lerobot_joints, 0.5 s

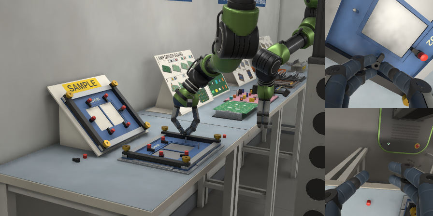R joints -65 -44 113 -22 -102 -33, 122 -227 81, 0 0 -100, -17 98 0, 30, tips 0 -24 146, 12 23 147, -12 23 147. L joints -56 6 70 -41 -76 -86, 365 -81 50, 0 0 -100, 89 46 0, 4, tips 0 10 146, 12 -13 147, -12 -10 146. Torso joints 825. Base. Camera -228 1308 468, 43 -88 -22, -89 -45 3
{"right_j1.pos": -65.1, "right_j2.pos": -44.1, "right_j3.pos": 112.6, "right_j4.pos": -22.1, "right_j5.pos": -102.1, "right_j6.pos": -33.0, "right_grip.pos": 24, "right_thumb_x.pos": 0.0, "right_thumb_y.pos": -24.0, "right_thumb_z.pos": 145.6, "right_index_x.pos": 11.5, "right_index_y.pos": 23.2, "right_index_z.pos": 146.9, "right_middle_x.pos": -11.5, "right_middle_y.pos": 22.7, "right_middle_z.pos": 146.7, "left_j1.pos": -56.3, "left_j2.pos": 6.1, "left_j3.pos": 70.1, "left_j4.pos": -41.1, "left_j5.pos": -75.5, "left_j6.pos": -85.6, "left_grip.pos": 3, "left_thumb_x.pos": 0.0, "left_thumb_y.pos": 9.6, "left_thumb_z.pos": 145.7, "left_index_x.pos": 11.5, "left_index_y.pos": -12.8, "left_index_z.pos": 146.9, "left_middle_x.pos": -11.5, "left_middle_y.pos": -9.7, "left_middle_z.pos": 146.4, "t1.pos": 825.4, "forward.pos": 0.0, "left.pos": 0.0, "turn_left.pos": 0.0}

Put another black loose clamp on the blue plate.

{"right_j1.pos": -65.1, "right_j2.pos": -44.1, "right_j3.pos": 112.5, "right_j4.pos": -22.1, "right_j5.pos": -102.1, "right_j6.pos": -33.0, "right_grip.pos": 24, "right_thumb_x.pos": 0.0, "right_thumb_y.pos": -24.1, "right_thumb_z.pos": 145.6, "right_index_x.pos": 11.5, "right_index_y.pos": 23.3, "right_index_z.pos": 146.8, "right_middle_x.pos": -11.5, "right_middle_y.pos": 22.8, "right_middle_z.pos": 146.7, "left_j1.pos": -56.1, "left_j2.pos": 6.3, "left_j3.pos": 67.6, "left_j4.pos": -41.5, "left_j5.pos": -74.1, "left_j6.pos": -83.9, "left_grip.pos": 0, "left_thumb_x.pos": 0.0, "left_thumb_y.pos": 6.1, "left_thumb_z.pos": 144.0, "left_index_x.pos": 11.5, "left_index_y.pos": -8.4, "left_index_z.pos": 145.4, "left_middle_x.pos": -11.5, "left_middle_y.pos": -6.6, "left_middle_z.pos": 145.4, "t1.pos": 825.4, "forward.pos": 0.0, "left.pos": 0.1, "turn_left.pos": 0.0}
